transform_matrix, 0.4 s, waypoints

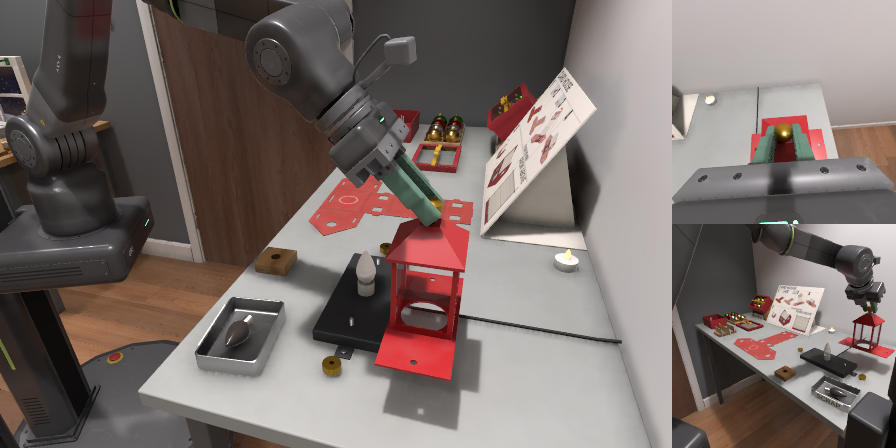R 670 -478 234, 62 -29 -73, -43 -90 0, 23. Base. Camera 520 -906 451, 9 88 -47, 99 -12 -4
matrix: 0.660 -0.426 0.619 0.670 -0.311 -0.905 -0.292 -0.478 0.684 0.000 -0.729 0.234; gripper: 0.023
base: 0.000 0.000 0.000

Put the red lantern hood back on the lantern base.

matrix: 0.659 -0.426 0.620 0.618 -0.310 -0.905 -0.292 -0.338 0.685 0.000 -0.728 0.272; gripper: 0.013
